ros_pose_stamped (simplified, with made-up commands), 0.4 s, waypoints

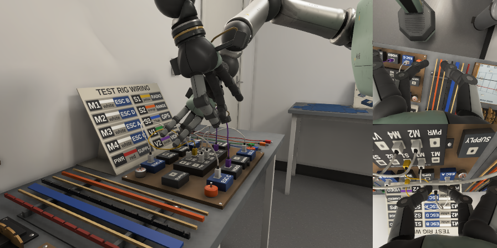R 595 75 131, 51 -10 -86, 15 99 -3, 11, tips 0 -14 145, 23 103 129, 0 15 146, -23 102 130. L 445 305 234, -35 -4 -93, 8 99 -8, 23, tips 0 21 145, 23 -103 129, 0 -20 146, -23 -102 129. Base. Camera 346 752 317, 33 -92 -21, -94 -34 0
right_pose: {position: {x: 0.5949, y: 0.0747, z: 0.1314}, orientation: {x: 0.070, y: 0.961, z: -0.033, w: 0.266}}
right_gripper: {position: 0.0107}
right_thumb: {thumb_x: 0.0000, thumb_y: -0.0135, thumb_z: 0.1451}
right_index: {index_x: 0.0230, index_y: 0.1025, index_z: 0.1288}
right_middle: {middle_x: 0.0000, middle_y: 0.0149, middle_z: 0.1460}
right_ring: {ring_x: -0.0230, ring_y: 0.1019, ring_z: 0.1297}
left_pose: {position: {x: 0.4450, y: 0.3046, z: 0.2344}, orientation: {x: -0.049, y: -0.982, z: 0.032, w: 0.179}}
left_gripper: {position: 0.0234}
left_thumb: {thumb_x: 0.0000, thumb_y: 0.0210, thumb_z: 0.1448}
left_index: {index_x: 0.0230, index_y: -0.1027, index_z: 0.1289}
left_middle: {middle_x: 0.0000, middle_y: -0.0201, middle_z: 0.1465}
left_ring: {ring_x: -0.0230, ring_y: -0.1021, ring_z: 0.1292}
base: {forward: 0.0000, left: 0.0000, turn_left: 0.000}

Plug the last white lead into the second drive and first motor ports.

right_pose: {position: {x: 0.5944, y: 0.0758, z: 0.0823}, orientation: {x: 0.069, y: 0.961, z: -0.033, w: 0.267}}
right_gripper: {position: 0.0000}
right_thumb: {thumb_x: 0.0000, thumb_y: -0.0034, thumb_z: 0.1414}
right_index: {index_x: 0.0230, index_y: 0.1023, index_z: 0.1296}
right_middle: {middle_x: 0.0030, middle_y: -0.0020, middle_z: 0.1390}
right_ring: {ring_x: -0.0250, ring_y: 0.1018, ring_z: 0.1299}
left_pose: {position: {x: 0.4444, y: 0.3070, z: 0.2338}, orientation: {x: -0.049, y: -0.982, z: 0.029, w: 0.181}}
left_gripper: {position: 0.0237}
left_thumb: {thumb_x: 0.0000, thumb_y: 0.0211, thumb_z: 0.1450}
left_index: {index_x: 0.0230, index_y: -0.1028, index_z: 0.1292}
left_middle: {middle_x: 0.0000, middle_y: -0.0204, middle_z: 0.1465}
left_ring: {ring_x: -0.0230, ring_y: -0.1022, ring_z: 0.1291}
base: {forward: 0.0000, left: 0.0002, turn_left: 0.000}
